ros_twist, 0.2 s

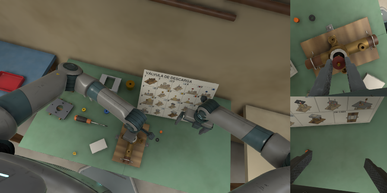R 534 -338 149, 0 0 -100, 0 -100 0, 128. L 379 -76 133, 0 1 -100, -100 9 0, 30. Base. Camera 165 -131 1037, 45 8 -89, 36 -93 10

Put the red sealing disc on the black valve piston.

right_twist: {linear: {x: 0.000, y: 0.000, z: 0.000}, angular: {x: 0.00, y: 0.00, z: 0.00}}
right_gripper: {position: 0.128}
left_twist: {linear: {x: 0.000, y: 0.000, z: -0.026}, angular: {x: 0.00, y: 0.00, z: 0.00}}
left_gripper: {position: 0.001}
cmd_vel: {linear: {x: 0.000, y: 0.000}, angular: {z: 0.00}}
